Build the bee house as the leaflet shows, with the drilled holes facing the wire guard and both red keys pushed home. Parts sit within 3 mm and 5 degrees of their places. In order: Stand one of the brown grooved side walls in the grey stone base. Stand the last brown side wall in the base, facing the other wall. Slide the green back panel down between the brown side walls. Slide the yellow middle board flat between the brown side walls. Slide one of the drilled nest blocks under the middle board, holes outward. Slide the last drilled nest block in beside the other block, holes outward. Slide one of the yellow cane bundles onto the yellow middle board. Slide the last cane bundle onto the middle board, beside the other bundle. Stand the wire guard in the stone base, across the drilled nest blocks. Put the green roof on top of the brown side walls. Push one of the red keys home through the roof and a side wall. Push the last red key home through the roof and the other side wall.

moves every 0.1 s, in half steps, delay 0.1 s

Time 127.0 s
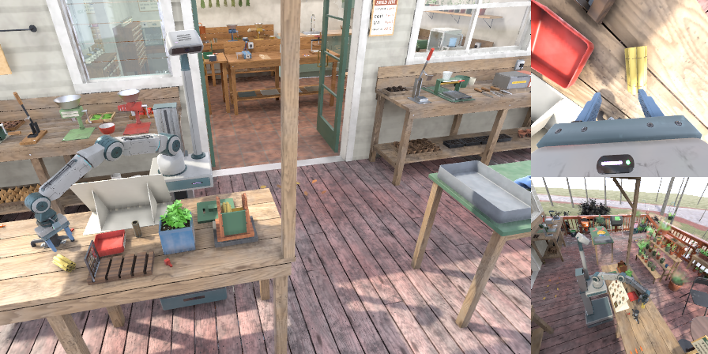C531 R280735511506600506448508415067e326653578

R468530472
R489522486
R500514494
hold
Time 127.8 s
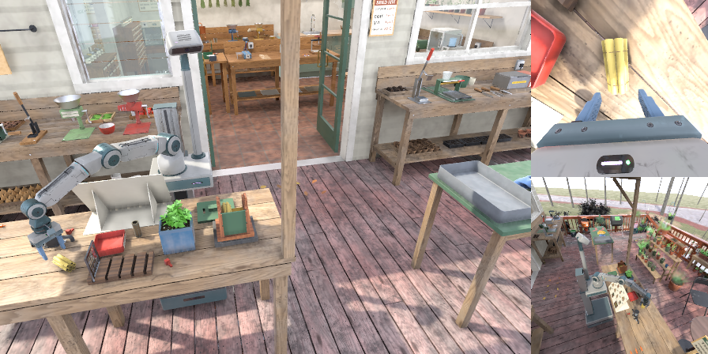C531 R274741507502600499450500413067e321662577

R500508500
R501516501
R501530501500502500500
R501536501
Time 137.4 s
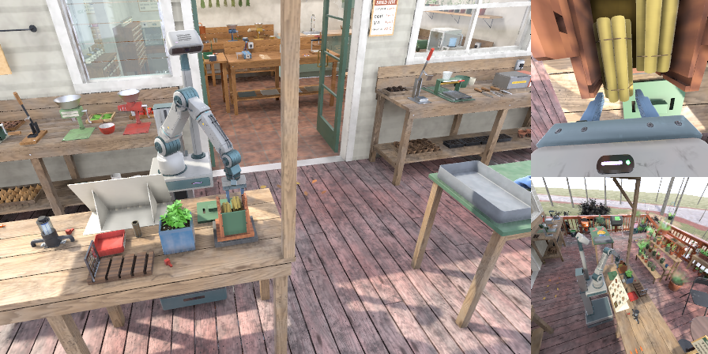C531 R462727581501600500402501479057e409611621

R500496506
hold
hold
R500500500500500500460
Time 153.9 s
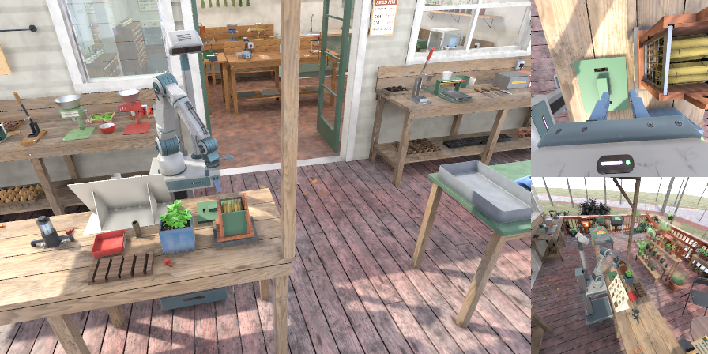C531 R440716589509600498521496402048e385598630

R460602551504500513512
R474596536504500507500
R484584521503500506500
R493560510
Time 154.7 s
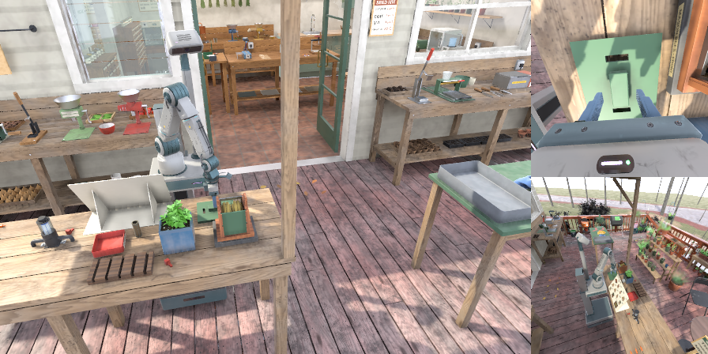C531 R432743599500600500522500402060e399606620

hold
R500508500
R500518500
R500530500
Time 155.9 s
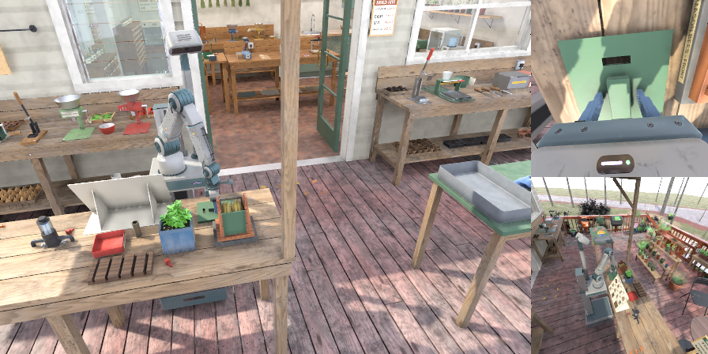C531 R433752599500600500522500402058e405612616

R499500499500500500460
R499500501500500500490
R500490500500500500490
R500472500500500500490
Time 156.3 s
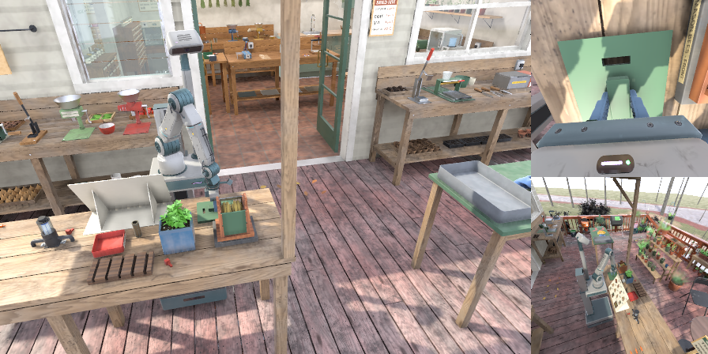C531 R433752599501600501522501402036e405612615

R500466500
R499476501
hold
hold
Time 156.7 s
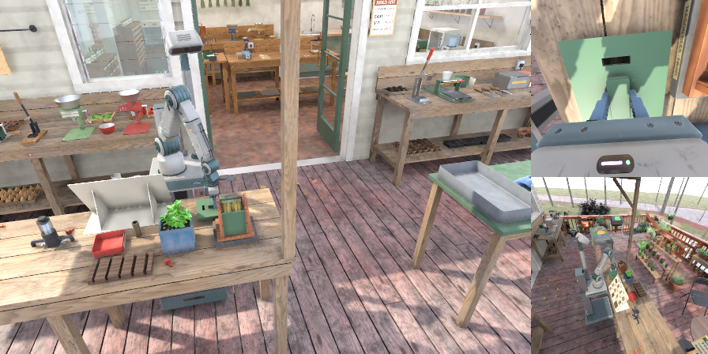C531 R433747599501600501522500402036e401609618

hold
R499482499
R499460499499500499500
R500428497496502496500
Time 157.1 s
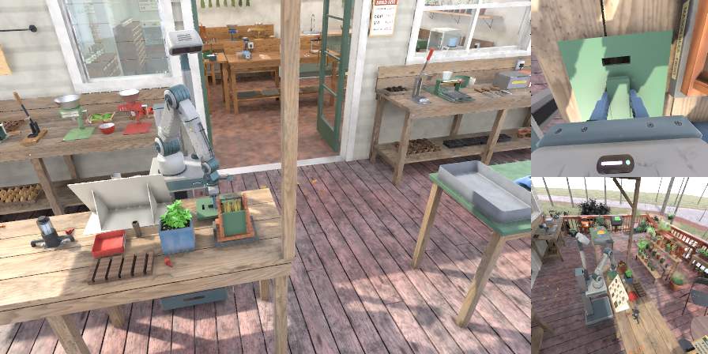C531 R433745599501600501522500402036e400608618

R499402496493502493500
R500384489492502491500
R502378484493500493500
R509380478494500494500
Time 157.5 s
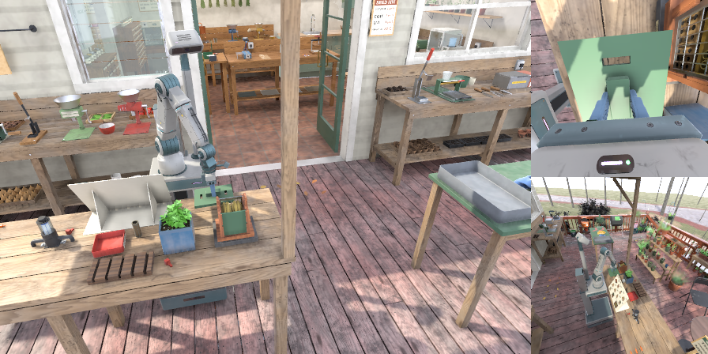C531 R433725597506600496520495402036e388599629

R515384469497502497500
R525396454501502501500
R534408440507500504500
R547430425510500507500
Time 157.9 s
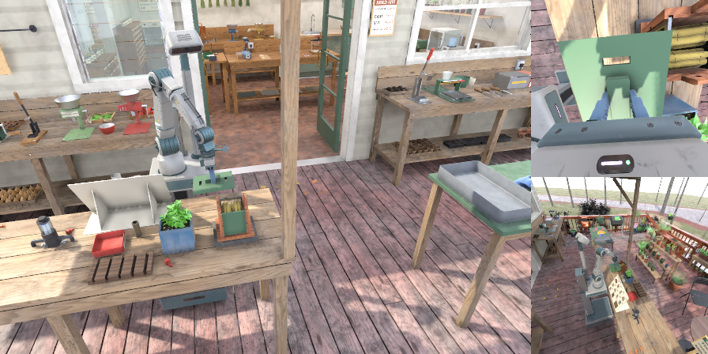C531 R436702590507600495520494402036e378594640

R555448415510500510500
R563468407505500509500
R568482403504500504500e562546420
R568494406501500501500
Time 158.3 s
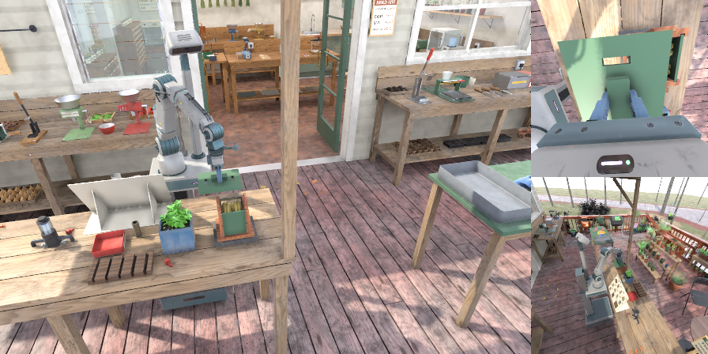C531 R448692573500600501520501402036e386599628

R566504413
R553516431496500498500
R535524453
R516522476
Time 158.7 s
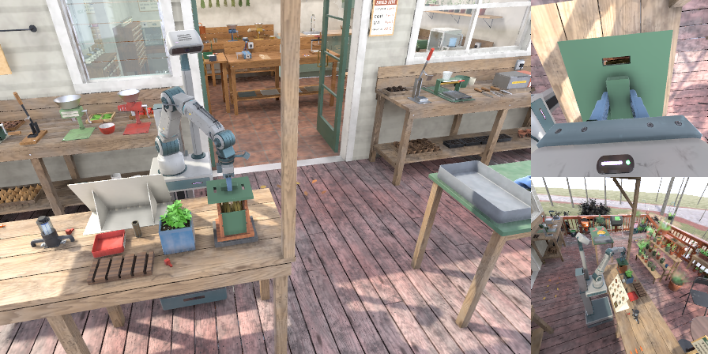C531 R461694557500600502520501402036e398609613

R506516492
R500508497499498499500
hold
R499498501
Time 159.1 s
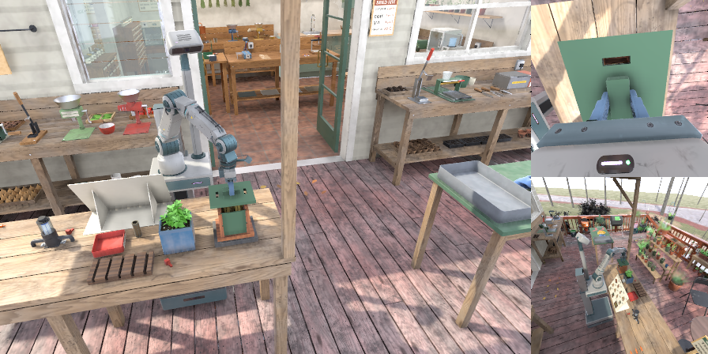C531 R462697555501600501521500402036e400612611

hold
hold
R499502501
R499508501
R497510500
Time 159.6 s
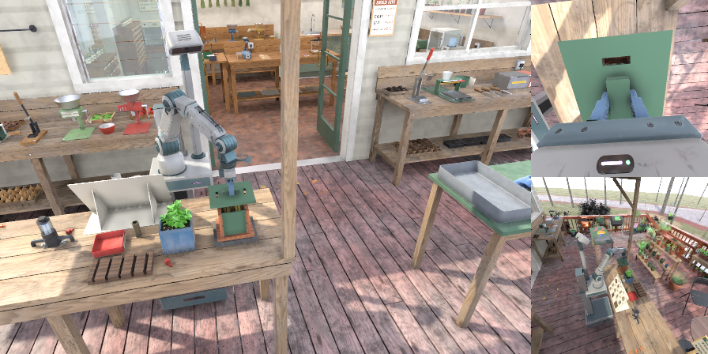C531 R462697555501600500521500402036e400612611

R497512500
R500510500
R500510500
R500510500
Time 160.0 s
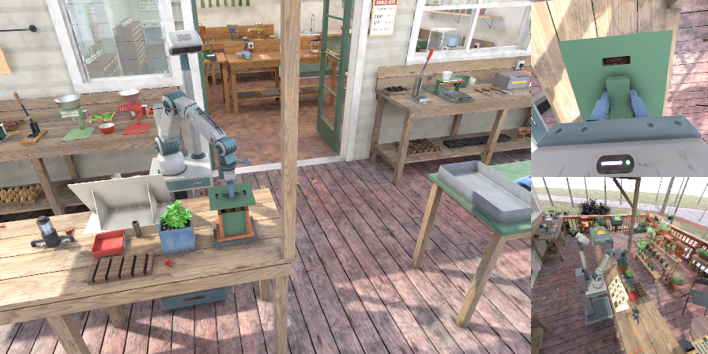C531 R462700555501600501521500402036e400613610

R499510501
R499510501
R500512500
R500512500
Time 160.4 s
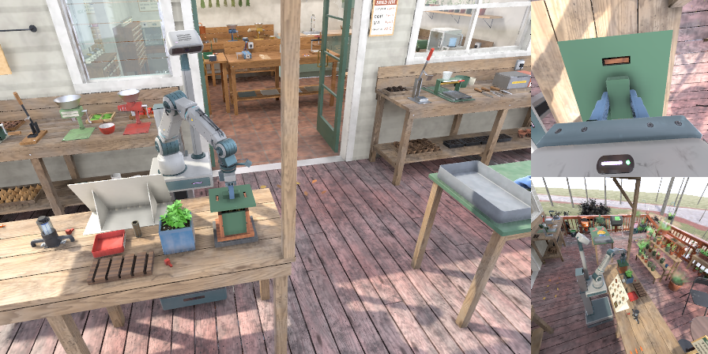C531 R462702555501600500521500402036e400613610

R500510500
R499510501
R499510501
R499512501
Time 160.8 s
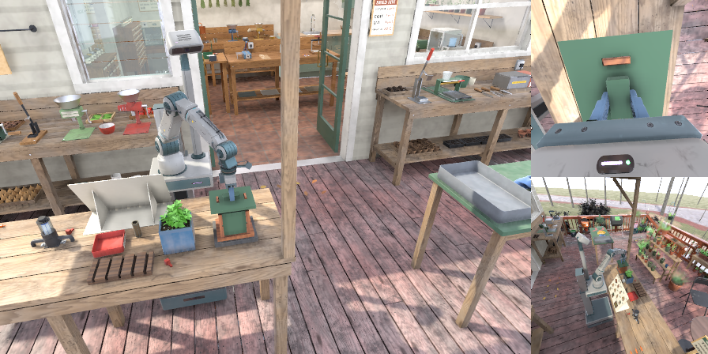C531 R462705555501600500521500402036e401614609

R500512500
R500512500
R500510500
R499510501
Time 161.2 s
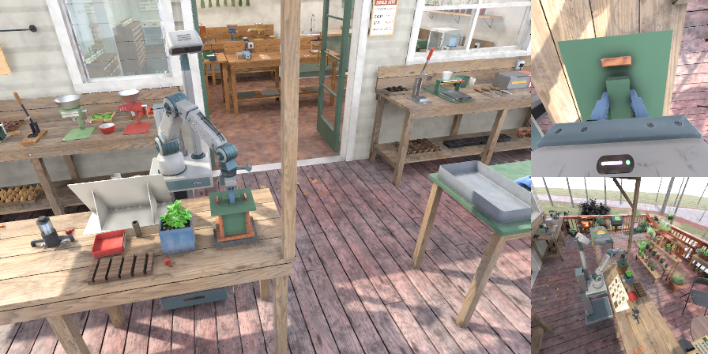C531 R462708555501600501521500402036e401615608

R499510501
hold
R500504500
hold
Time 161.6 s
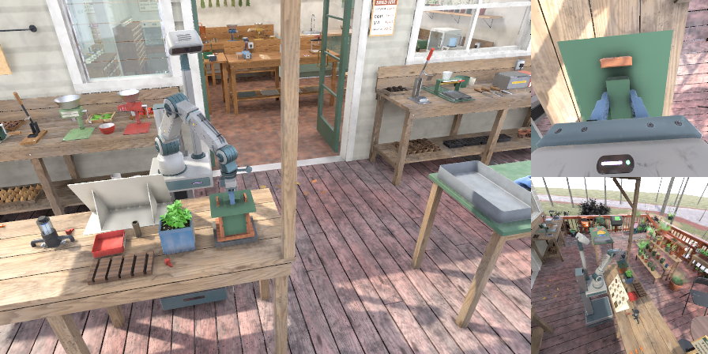C531 R462709555501600501521500402036e402615608

hold
R500498500500500500500
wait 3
R500500500500500500516
hold
hold
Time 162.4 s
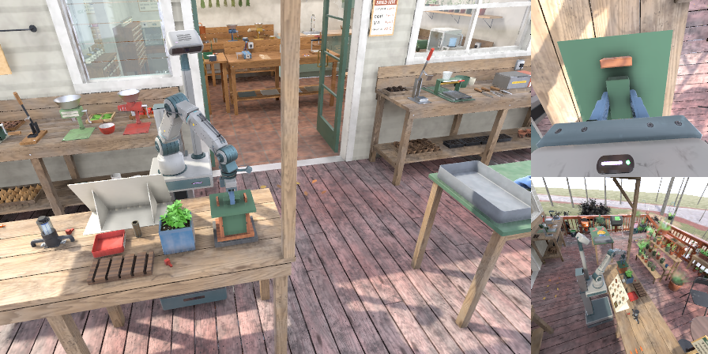C531 R462709555501600501521501402043e402615608

hold
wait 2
R499492501
R497480500500502500500
R496460496500508500500
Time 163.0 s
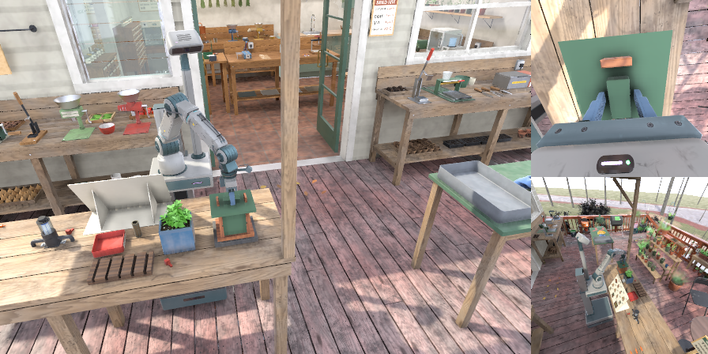C531 R462708555501600501521501402052e402615608

R493448487499518501500
R489450477499532501500
R487460469499546501500
R484470460497554500500
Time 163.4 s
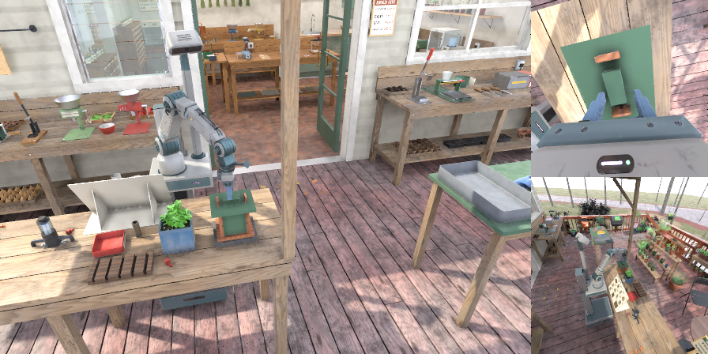C531 R460699552500600500505500400052e400613610

R483478456496558498497
R481482454496558498500
R481484454496558498496
R481486454496560498500
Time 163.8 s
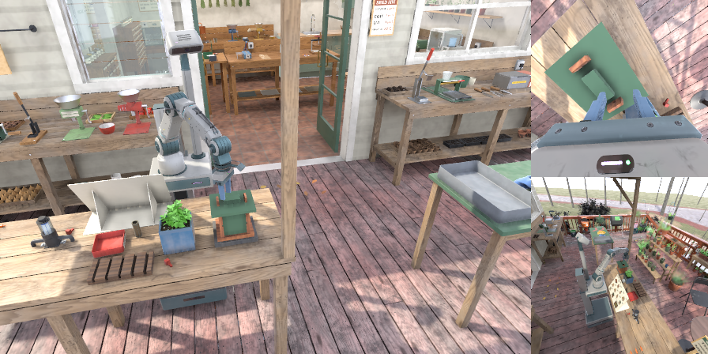C531 R457694543501600497465498407045e401614609

R480486456496560498500
R479486454496560498500
R479488454494558497500
R479490454494558497500
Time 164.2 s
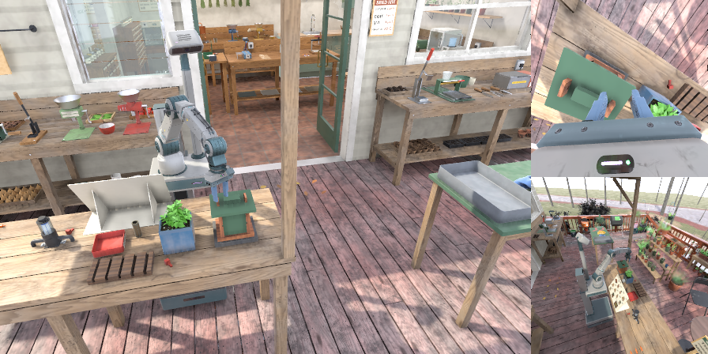C531 R453692534500600495429496430045e403617607

R477488456494558497497
R477492456494560497500
R476494457494560497500
R474496458496560496500
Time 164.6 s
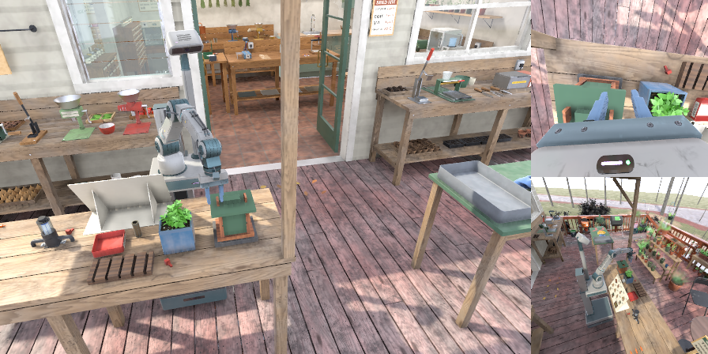C531 R449690524499600491406496465042e404620604

R471496458496558496500
R471498458496558496500
R468502461496560498500
R467506462496560498500
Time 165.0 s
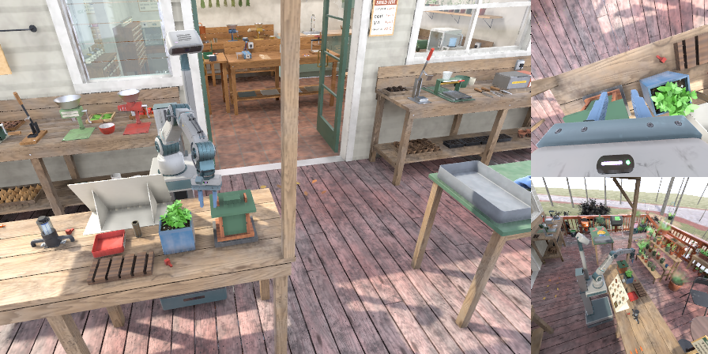C531 R443689516498599490400498506042e405623600

R466508464496558496500
R464510465496558496500
R464512468497560497500
R464516471497560500500
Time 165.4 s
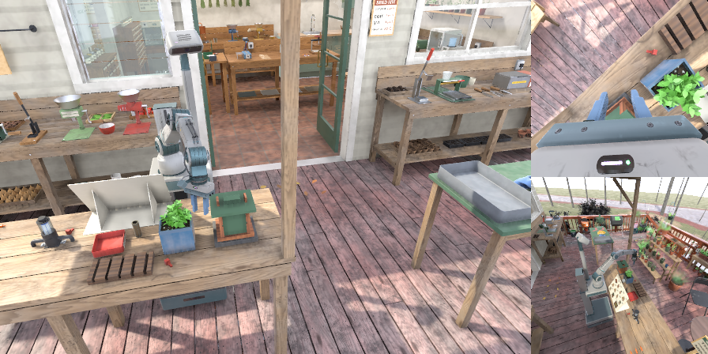C531 R436691508495599489412501547042e405628596

R463520472497560500500
R458524476497558500500
R457528478499558499500
R458532482500558500500
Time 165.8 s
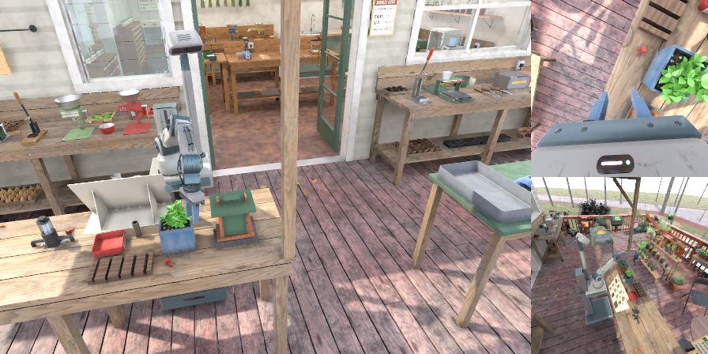C531 R429695503491599491439501579042e405634591

R457536483500560503500
R455540488500560503500
R452544490500558506500
R452550496500558506500
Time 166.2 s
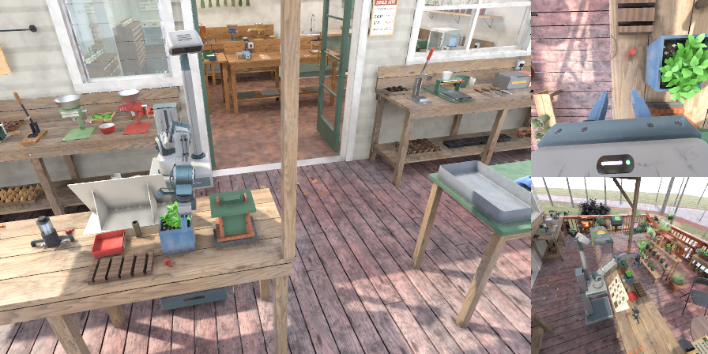C531 R420703499486599496477500597042e405640587

R455554499501558507500
R452558502503556509500
R450566506505556509500
R450572509504554510500
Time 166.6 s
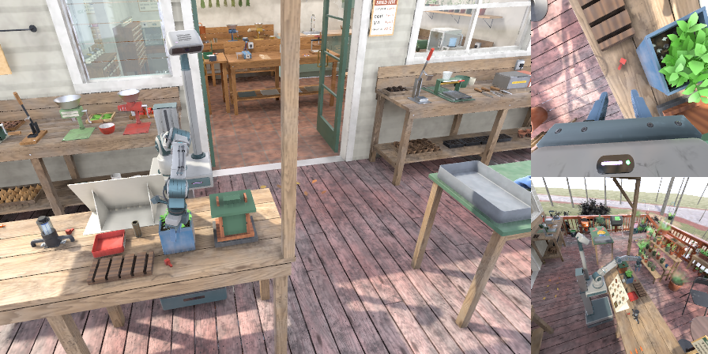C531 R410714499481598505517499598042e404646582

R452576513505552511500
R453582517505550514500
R453586517505546514500
R460584519505536511500
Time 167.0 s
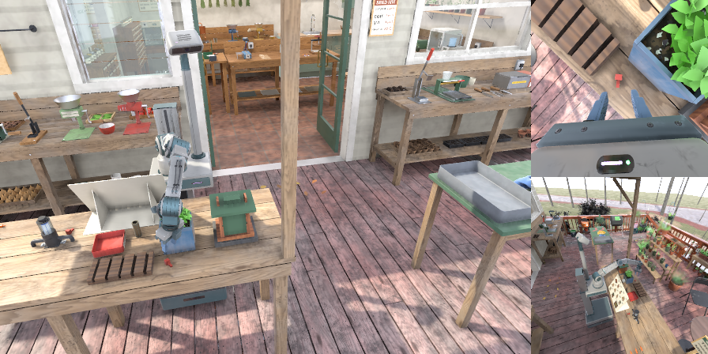C531 R400731502476596517552498585042e403656578

R468576519504526507500
R478556515501514504500
R488534508500506503500
R496514504
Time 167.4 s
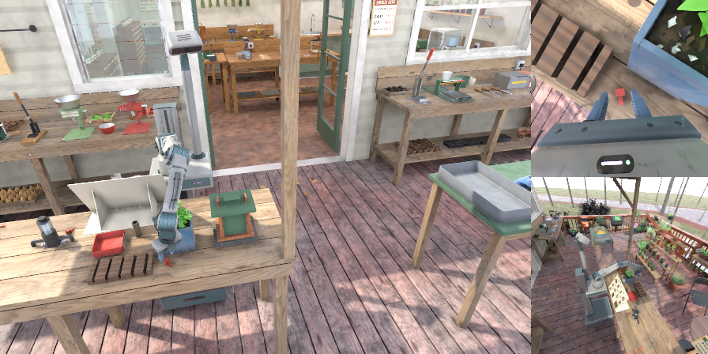C531 R394744505474594523565499576042e402664575

hold
R500498500
hold
R500500500
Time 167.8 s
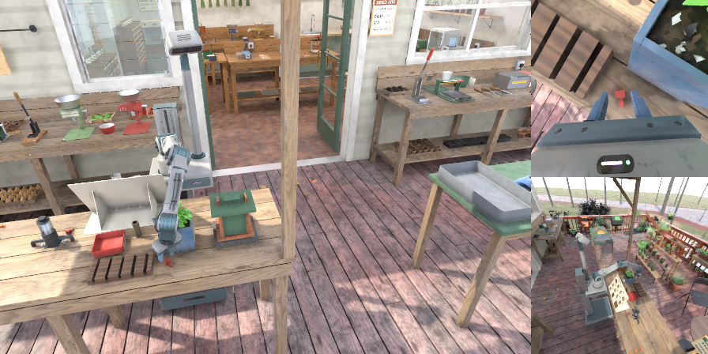C531 R394745505474594523566500576042e403664575

R499508501
R496516504
R493530507
R491538508
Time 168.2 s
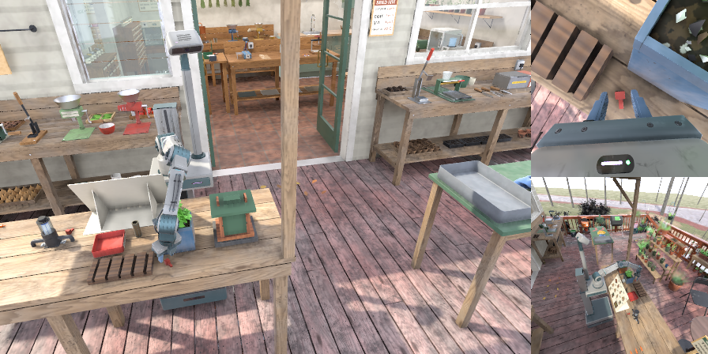C531 R393748505474594523566500576042e403664575

R491536508
R493526507
hold
hold
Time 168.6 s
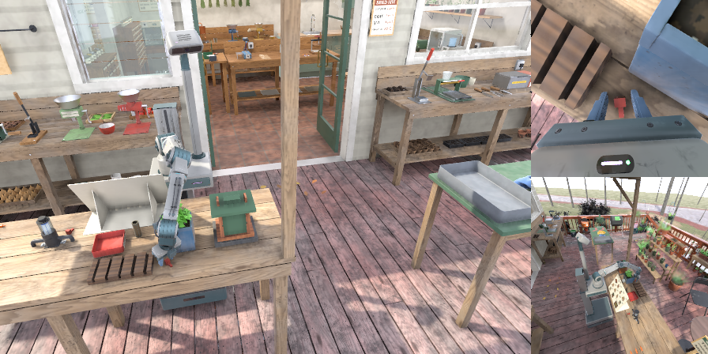C531 R392754507474594523566500576042e403666575

hold
R500500500499500499460
R500500500499500499460
R500500500500500500479
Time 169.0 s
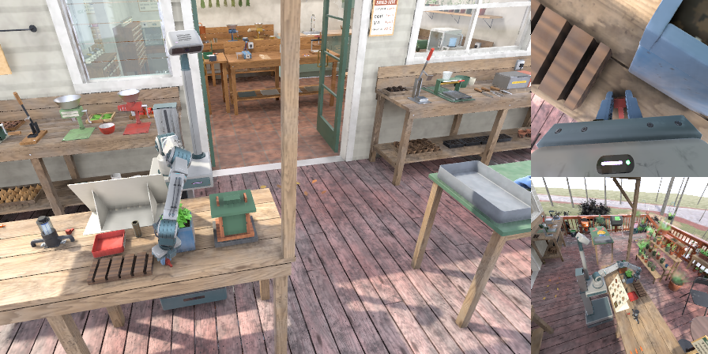C531 R392754507475594522566500576019e403666575

hold
R500490500
R500470500
R500466500
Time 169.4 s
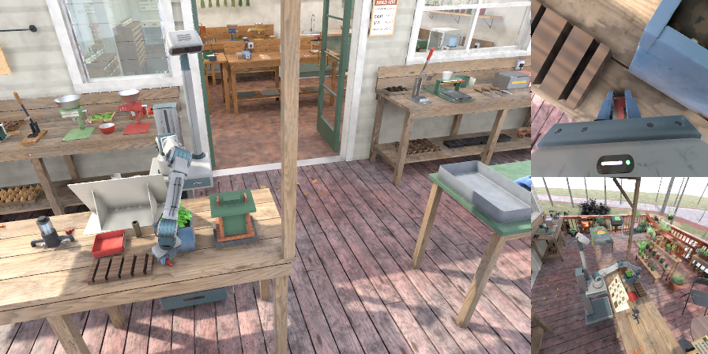C531 R392753507474594523566500576019e403666575

R500480500
hold
hold
hold
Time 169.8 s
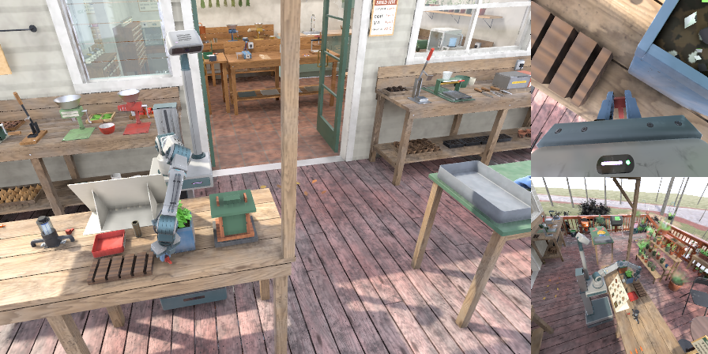C531 R392749507474594523565500576019e403663575

R506484494499494499500
R513466485496488496500
R526440475492478491500
R538424470489470488500
R548412466488462487500
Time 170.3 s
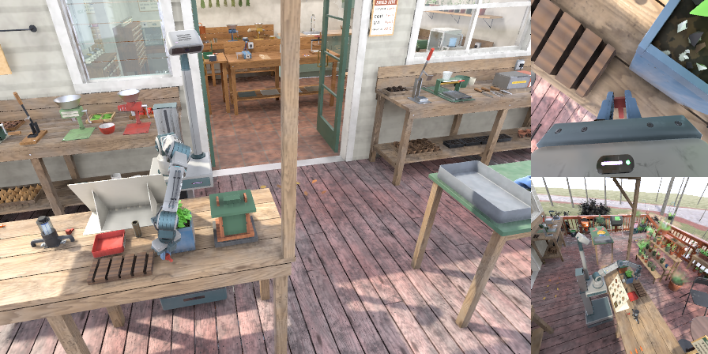C531 R395743504476595518559500581019e403659577

R555410467489458488500
R560412470489454488500
R561416475489450488500
R563420482490448490500
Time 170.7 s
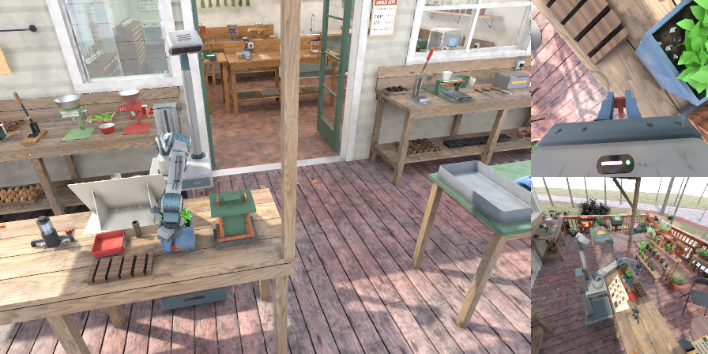C531 R405725498481598504534503594019e404650581

R564424489492448491500
R564430495493448493500
R565432499493446493500
R565438505493446493500
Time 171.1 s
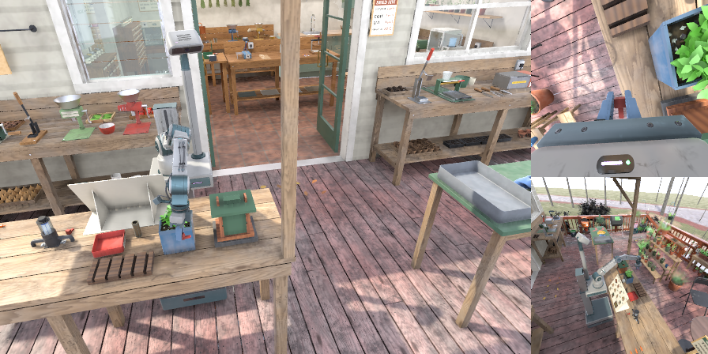C531 R418709496489599492497508600019e404642585

R565444510493444496500
R563450517494444497500
R562454521496444498500e511474526
R560458526497444497500e511474526
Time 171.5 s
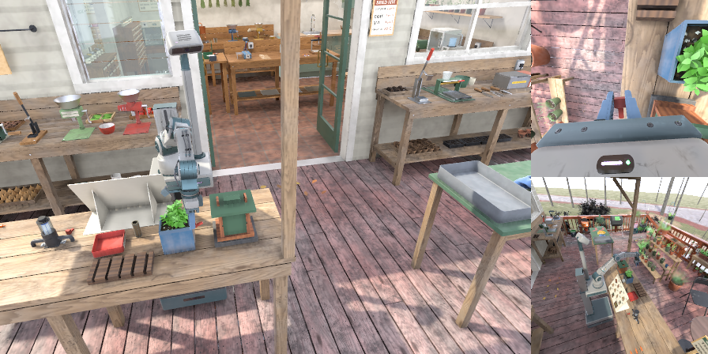C531 R432698498497599484459514590019e405635590

R561462530497442500500e508474526
R558468535497442500500
R557474540497442500500
R556478541497442500500
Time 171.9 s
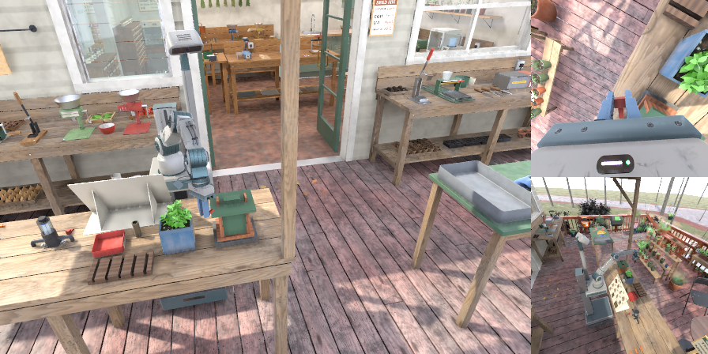C531 R444690504505598482427516566019e407630595

R554482545499442501500
R551486548499442501500
R551490551499442501500
R548494554499442501500
